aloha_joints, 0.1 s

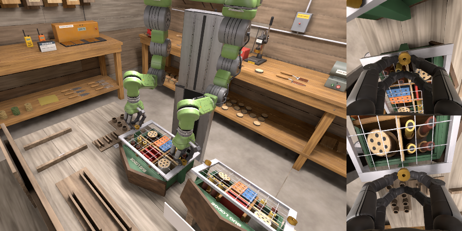R joints -11 -20 29 106 116 153 147, 370 -143 938, 0 0 -100, 93 -36 0, 21, tips 16 -19 146, 18 18 146, -18 5 142, -18 -5 142. L joints -4 -16 46 79 54 -140 -148, 451 172 938, 0 0 -100, 90 -44 0, 20, tips 20 19 146, 18 -18 146, -18 -5 142, -18 5 142. Torso joints 826. Base. Camera 1010 384 1581, -74 -36 -57, -48 88 7
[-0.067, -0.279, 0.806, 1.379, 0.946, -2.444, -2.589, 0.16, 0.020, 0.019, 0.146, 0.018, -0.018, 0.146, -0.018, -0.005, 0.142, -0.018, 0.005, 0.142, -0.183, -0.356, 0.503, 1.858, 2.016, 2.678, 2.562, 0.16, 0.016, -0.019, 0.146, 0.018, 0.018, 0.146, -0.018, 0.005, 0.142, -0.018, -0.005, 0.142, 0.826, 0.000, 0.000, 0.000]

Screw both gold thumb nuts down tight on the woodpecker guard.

[-0.070, -0.273, 0.783, 1.404, 0.949, -2.460, -2.743, 0.04, 0.018, -0.005, 0.135, 0.018, 0.014, 0.129, -0.018, 0.014, 0.131, -0.018, -0.013, 0.131, -0.187, -0.342, 0.470, 1.884, 1.997, 2.701, 2.711, 0.04, 0.018, 0.006, 0.135, 0.018, -0.014, 0.129, -0.018, -0.013, 0.131, -0.018, 0.013, 0.131, 0.826, 0.000, 0.000, 0.000]
